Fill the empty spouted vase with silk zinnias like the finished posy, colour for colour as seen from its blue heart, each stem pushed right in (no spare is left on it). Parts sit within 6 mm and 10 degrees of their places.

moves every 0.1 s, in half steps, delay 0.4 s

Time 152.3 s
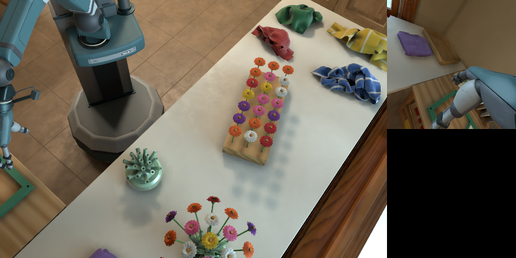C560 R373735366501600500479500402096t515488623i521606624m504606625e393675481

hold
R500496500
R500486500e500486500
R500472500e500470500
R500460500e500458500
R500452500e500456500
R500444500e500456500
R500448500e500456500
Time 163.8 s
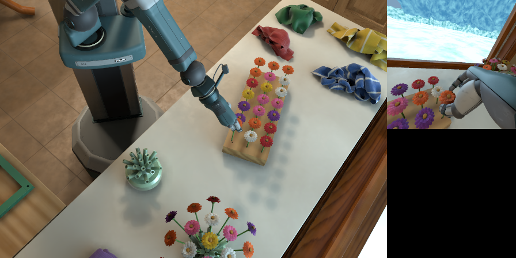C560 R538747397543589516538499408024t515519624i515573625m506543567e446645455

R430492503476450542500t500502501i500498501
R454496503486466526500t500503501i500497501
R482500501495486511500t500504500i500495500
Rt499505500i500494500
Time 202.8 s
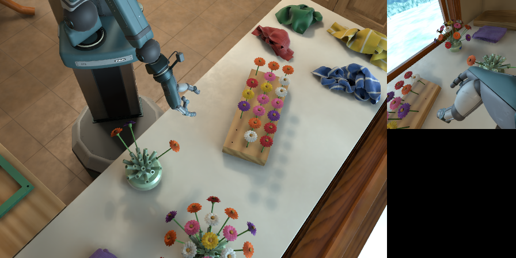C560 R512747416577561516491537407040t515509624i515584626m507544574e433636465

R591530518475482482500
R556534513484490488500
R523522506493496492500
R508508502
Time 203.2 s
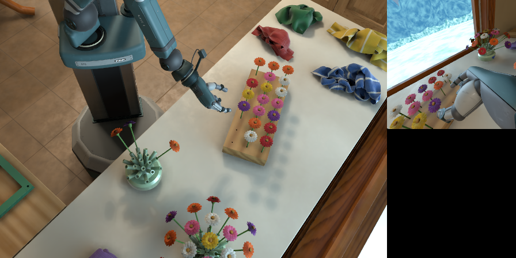C560 R539750421582554521517511402040t515509624i515584626m507544574e453647459

hold
R500500500500500500500
R500504500t501505500i500496500
R500516500
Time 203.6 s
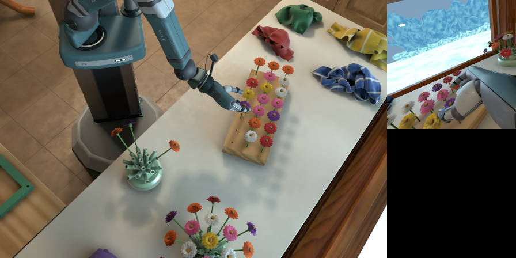C560 R549755423584550521525500403040t515509624i515584626m507544574e460654457

R500530500t500505500i500495500
R500536500t500504500i500495500
R498532499t500503500i500495500
R498518499t500503500i500495500
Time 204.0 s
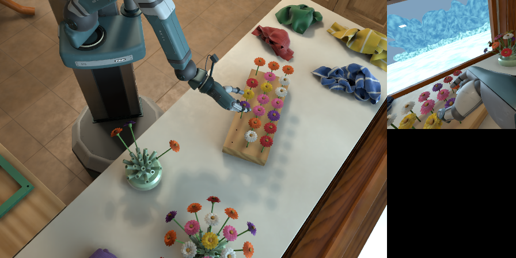C560 R550756423584550521525500403037t515511624i515582626m507544574e461655457

R498506499t500504500i500495500
Rt500504500i500494500
Rt500499500i500498500
R500500500t500504500i500495499m500500499
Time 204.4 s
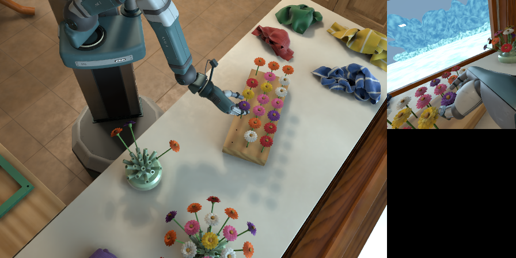C560 R549763423584550521525500403030t515515624i515577626m507544574e465659455

R500498500m500500497
R500482500t500507499i500495499
R500464500t500507499m500500497
R500440500i501495499m500500497
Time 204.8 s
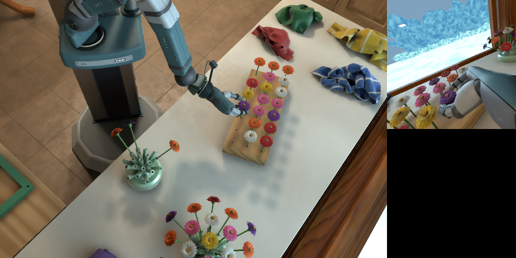C560 R549763423584550521525500403028t515516624i515573626m507544574e465659455

R499428497499500502500m500500497
R490436484499502511500m500500497
R476456467499502522500
R459478437497504534500
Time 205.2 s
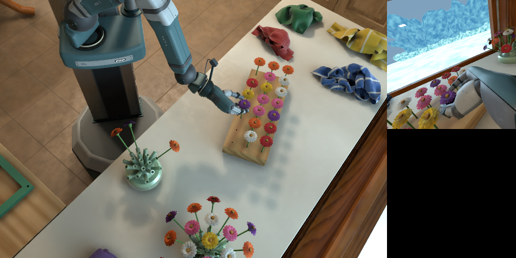C560 R549758423584550521525500403025t515518624i515572625m507544571e461654457

R445496413498504547500
R436508400503502554500
R433512396507500556500
R434516395511498553500
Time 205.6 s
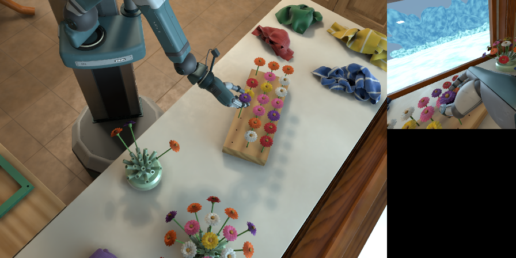C560 R546747418578559520523502403024t515518624i515572625m507544567e450645459

R432518394514496551500
R431520391517494550500
R431522391522490548500
R432524394526490543500
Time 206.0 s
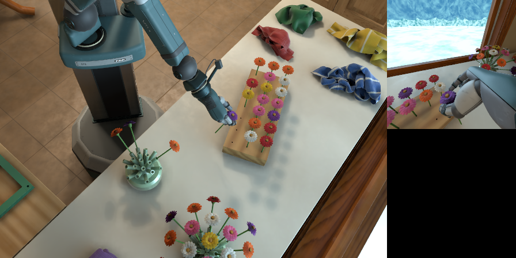C560 R532749397551583521520513403024t515519624i515571625m507544567e445645453

R434522399527490537500
R448516421522490528500
R463512446516492518500
R481506474509496509500
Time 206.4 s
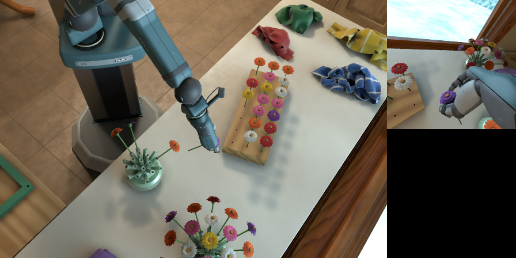C560 R518754376518592536517533407024t515519624i515571625m507544567e448655438

hold
R500498500
hold
R498500499
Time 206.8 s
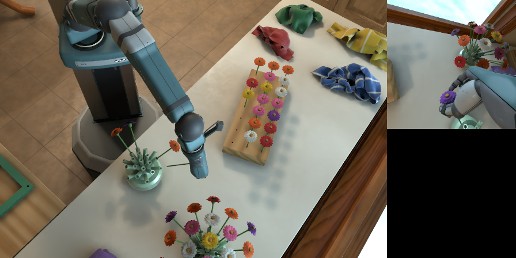C560 R507757362500587550515549414024t515519624i515571625m507544567e450668427

R493504501500502500500
R487508500
R480512500500504500500
R477514502
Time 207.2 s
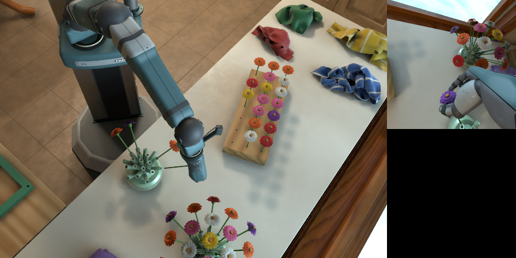C560 R507757361499586550515550415024t515519624i515571625m507544567e449668427

R471518502500504500500
R466520502500506500500
R466520502
R472516503500504500500
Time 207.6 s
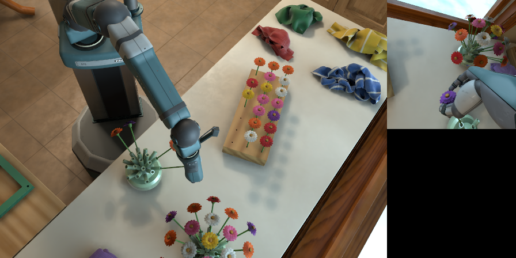C560 R503759361500586550513550414024t515519624i515571625m507544567e448667427

R482508501
R494502499
hold
hold
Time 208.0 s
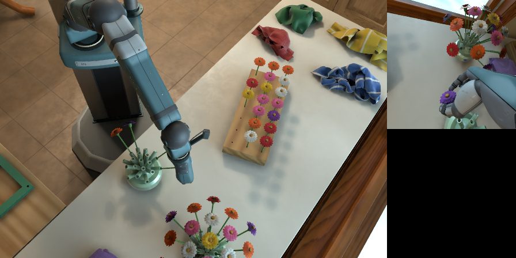C560 R497763362502586550510550414024t515519624i515571625m507544567e445664427

R497500501t501504500i500497500m500500499
Rt500501500i500499500
Rt500499500i500501500m500500501
R503500499t500496500i500503500m500500501
R503498497t500495500i500505500
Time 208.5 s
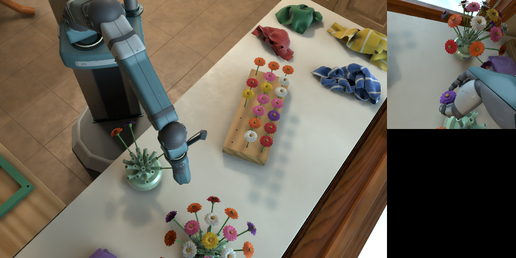C560 R496764362502586550510550414024t515519624i515571625m507544567e445664427

R507496499t500490500i500511500m500500503
R521488497500498500500t500493500m500500505
R537480495500494500500t500496500
R557474511496490498500m499500503
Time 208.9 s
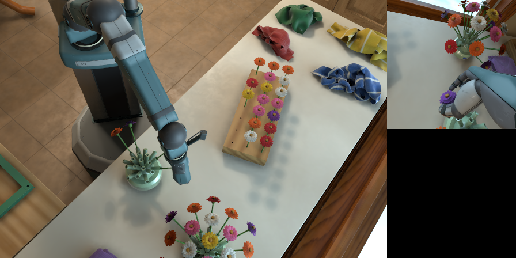C560 R496764362502586550510550414028t515516624i515575625m507544568e445664426

R573470532490488493500m499500502
R581470557486488487500
R583476574483486484500m500500501
R582480580482484483500
